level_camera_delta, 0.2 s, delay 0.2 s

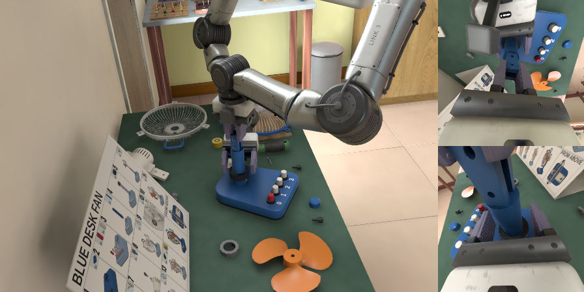R -9 723 981, -13 25 -96, -99 1 14, 67. L -10 619 984, 0 100 2, 90 0 -44, 21. Base. Camera 812, -5 55 83, 100 9 0

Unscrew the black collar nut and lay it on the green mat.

R499501500501588500500 L500503497498500501480
